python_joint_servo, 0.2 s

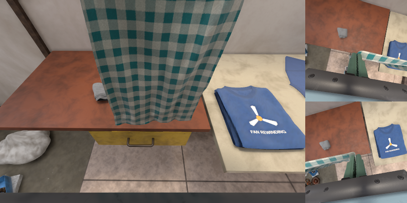R joints 161 30 -85 89 -71 105 -117, 453 -141 1362, 44 1 -90, 0 -100 -1, 4. L joints 154 23 -74 84 103 -112 66, 455 108 1368, 43 0 -90, -1 -100 0, 1. Torso joints 436. Base. Head 0 50. Camera 175 0 1343, 64 0 -77, 0 -100 0
right.servo_j([2.810, 0.515, -1.489, 1.549, -1.234, 1.832, -2.045])
right.gripper.move(0.004)
left.servo_j([2.687, 0.395, -1.297, 1.468, 1.797, -1.959, 1.146])
left.gripper.move(0.001)
torso.move(0.436)
base.move(0.000, 0.000, 0.000)
head.move(0.000, 0.872)

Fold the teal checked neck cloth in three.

right.servo_j([2.809, 0.516, -1.493, 1.553, -1.237, 1.834, -2.038])
right.gripper.move(0.006)
left.servo_j([2.684, 0.397, -1.299, 1.471, 1.794, -1.960, 1.144])
